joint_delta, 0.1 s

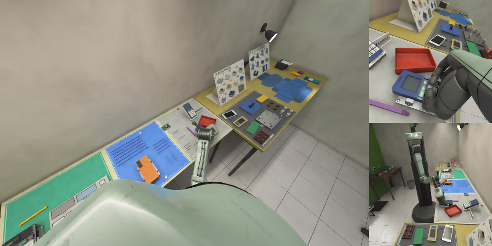R joints -29 6 108 -14 -74 50, 580 258 38, 9 33 -94, 97 -26 1, 2, tips 22 40 129, 24 69 131, 8 54 76, -14 51 68. Torso joints 614. Base. Head 40 52. Camera 88 49 805, 47 40 -78, 64 -76 0

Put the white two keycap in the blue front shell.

R500500499499500500498t500501499i500499499m500500500r500500500 B500500500
